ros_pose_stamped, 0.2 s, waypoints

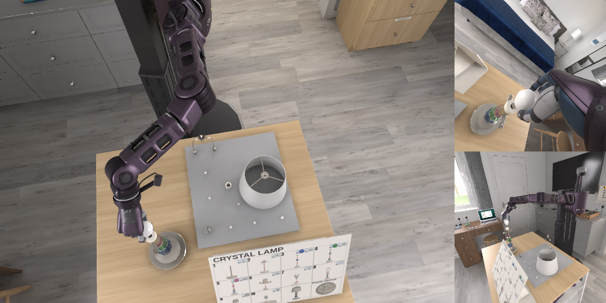R 52 -766 353, 0 1 -100, 17 -99 0, 25, tips 12 13 104, 13 64 105, 5 38 53, -8 36 47, -18 35 43. Base. Camera 324 -924 1248, -8 42 -91, 99 12 -3
pose: {position: {x: 0.0522, y: -0.7665, z: 0.3529}, orientation: {x: -0.996, y: -0.085, z: -0.003, w: 0.003}}
gripper: {position: 0.0252}
thumb: {thumb_x: 0.0121, thumb_y: 0.0133, thumb_z: 0.1043}
index: {index_x: 0.0130, index_y: 0.0642, index_z: 0.1054}
middle: {middle_x: 0.0053, middle_y: 0.0379, middle_z: 0.0528}
ring: {ring_x: -0.0081, ring_y: 0.0357, ring_z: 0.0468}
little: {little_x: -0.0184, little_y: 0.0352, little_z: 0.0425}
base: {forward: 0.0000, left: 0.0000, turn_left: 0.000}

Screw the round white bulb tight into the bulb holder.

pose: {position: {x: 0.0501, y: -0.7713, z: 0.3505}, orientation: {x: -0.996, y: -0.085, z: -0.001, w: 0.000}}
gripper: {position: 0.0104}
thumb: {thumb_x: 0.0135, thumb_y: 0.0256, thumb_z: 0.1024}
index: {index_x: 0.0139, index_y: 0.0515, index_z: 0.1033}
middle: {middle_x: 0.0053, middle_y: 0.0374, middle_z: 0.0534}
ring: {ring_x: -0.0082, ring_y: 0.0363, ring_z: 0.0468}
little: {little_x: -0.0181, little_y: 0.0348, little_z: 0.0433}
